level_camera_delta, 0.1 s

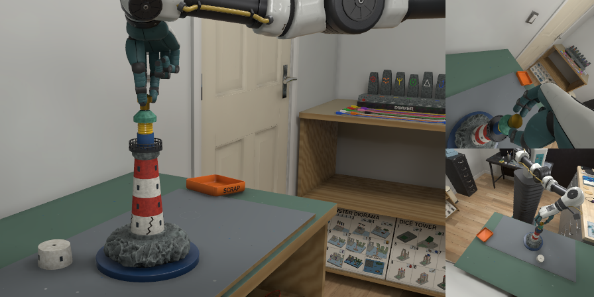R -127 121 914, 0 100 1, 6 -1 100, 27, tips 15 26 124, 24 68 126, 6 67 126, -10 40 66, -21 39 59. Base. Camera 1268, 0 22 97, 100 -1 0

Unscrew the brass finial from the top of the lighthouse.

R502498500500500500499t500500500i500499500m500500500r500500500l500500499 B500500500
